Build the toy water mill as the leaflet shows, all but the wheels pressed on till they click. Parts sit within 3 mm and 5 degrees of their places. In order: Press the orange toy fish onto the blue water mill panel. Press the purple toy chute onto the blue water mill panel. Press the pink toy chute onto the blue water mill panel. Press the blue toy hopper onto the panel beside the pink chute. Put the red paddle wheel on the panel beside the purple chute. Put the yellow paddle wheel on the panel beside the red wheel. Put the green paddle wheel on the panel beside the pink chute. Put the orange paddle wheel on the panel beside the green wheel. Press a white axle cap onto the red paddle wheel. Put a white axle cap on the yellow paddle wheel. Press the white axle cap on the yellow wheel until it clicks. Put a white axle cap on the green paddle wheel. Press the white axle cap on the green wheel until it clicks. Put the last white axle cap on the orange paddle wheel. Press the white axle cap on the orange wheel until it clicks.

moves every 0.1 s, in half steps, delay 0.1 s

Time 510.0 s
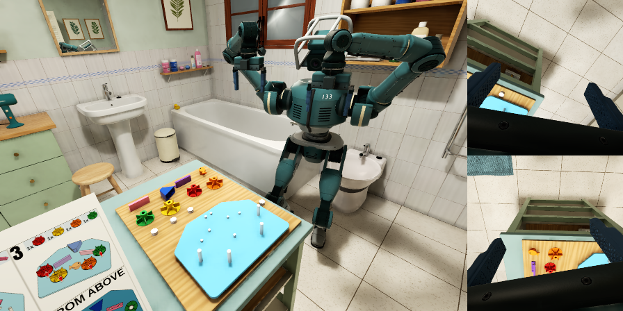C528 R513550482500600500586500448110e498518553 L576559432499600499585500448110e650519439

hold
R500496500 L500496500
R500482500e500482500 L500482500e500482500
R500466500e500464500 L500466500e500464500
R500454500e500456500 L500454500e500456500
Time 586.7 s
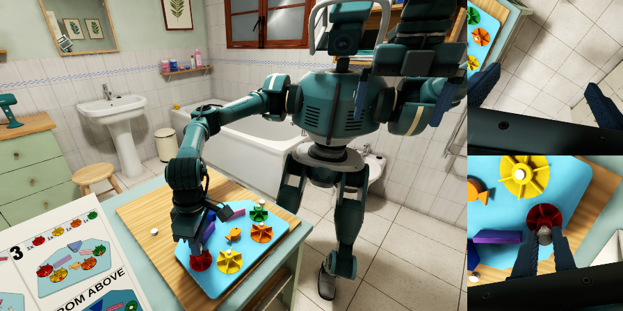C528 R473613339500600500480500402019e475557414 L573537348499600499590500457110e646496363

R502502502
R502504502
R502506500
R500510500
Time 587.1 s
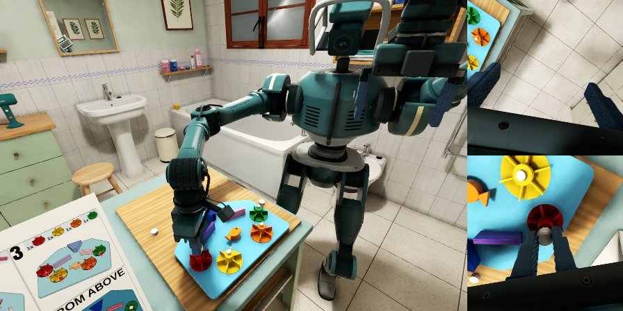C528 R473613340500600500480500402019e475557415 L573537348499600499590500457110e646496363

R500514500
R500516500
R500516500
R500516500
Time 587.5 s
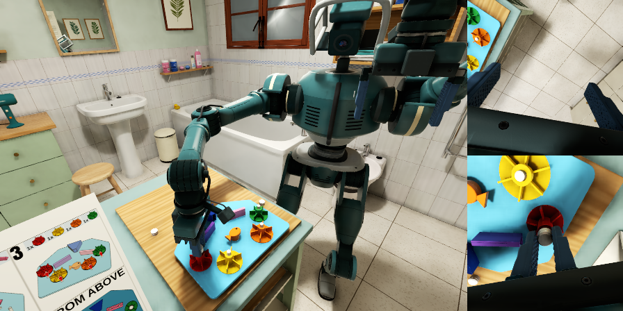C528 R473615340500600499480499402019e475558415 L574537349499600499590500457110e646496363

hold
hold
R500514500
R500522500
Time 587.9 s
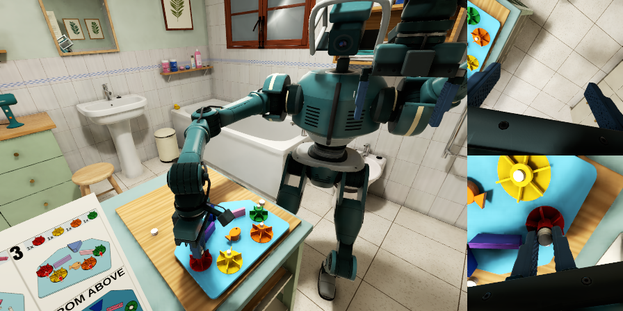C528 R473616340500600500480500402019e475559415 L574537348499600499590500457110e646496363

R500524500
R500520500
R500506500
R500492500
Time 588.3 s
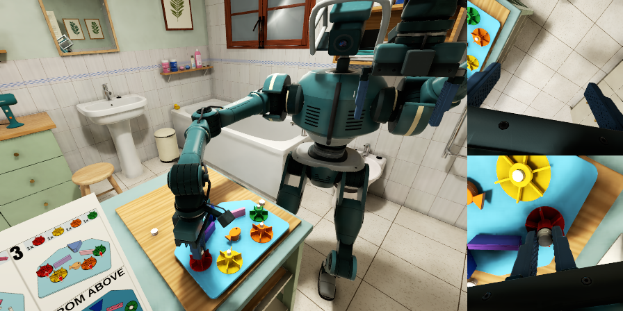C528 R473617340500600500480500402019e475559415 L574537349499600499590500457110e646496363

R502490500
hold
hold
hold
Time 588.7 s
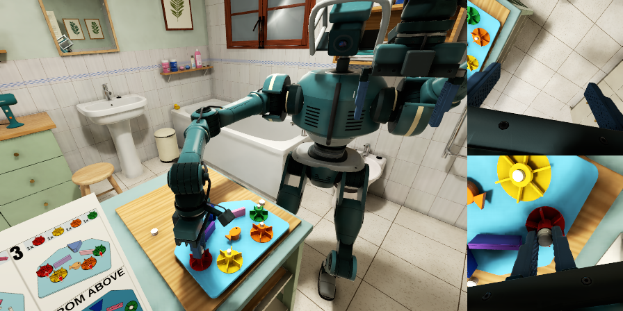C528 R473616340500600500480500402019e475559415 L573537348499600499590500457110e646496363

R500500500
R500504500500500500516
R500504500
hold
hold
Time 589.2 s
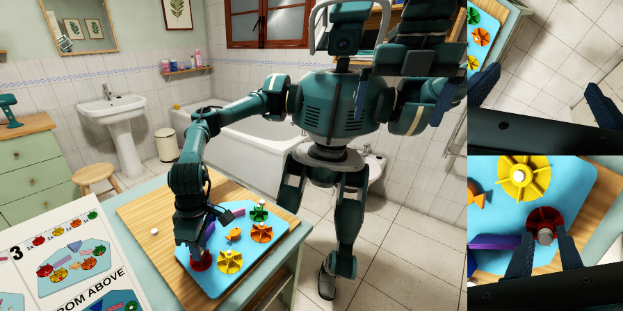C528 R473616340500600499480499402034e475559415 L573537348499600499590500457110e646496363

R500498500
R498478502
R489456509
R457456530500504500500
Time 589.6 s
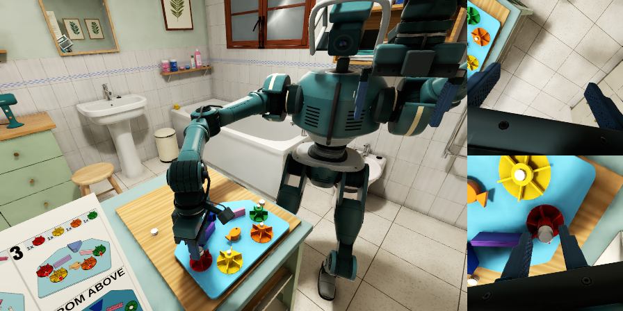C528 R473613340500600500480500402035e475558415 L573537348499600499590500457110e646496363

R424470555500506500500
R403486569500508498500
R396498572500508498500
R396512572502508500500
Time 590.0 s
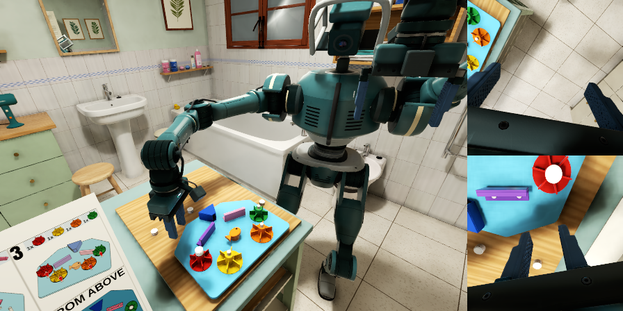C528 R456608351500600499476500403035e468555424 L573537348499600499590500457110e646496363

R401522568502508500500
R418538556500506500500
R439548542500504500500
R468548523
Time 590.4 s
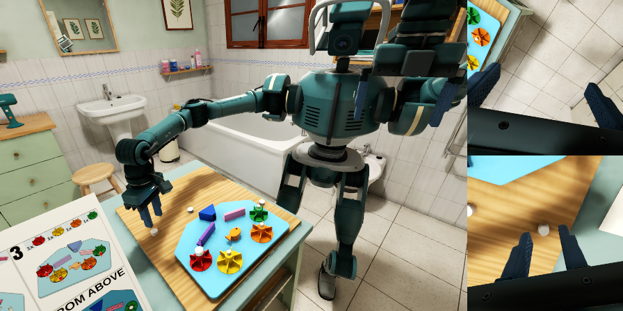C528 R436614365500600500471500404035e463557434 L573537348499600499590500457110e646496363

R489536507
R498520500
hold
hold
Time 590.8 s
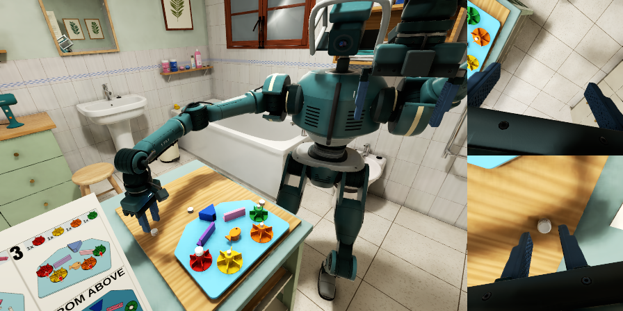C528 R433620367500600500471500404035e463560435 L573537348499600499590500457110e646496363

hold
R502518500500502500500
R502536500
R502540500
R500530500500500500465
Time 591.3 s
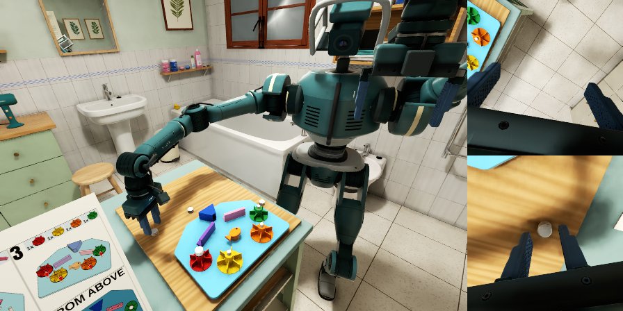C528 R434624367500600500470500405035e463561435 L573537348499600499590500457110e646496363

R500516500
R500506500
hold
hold
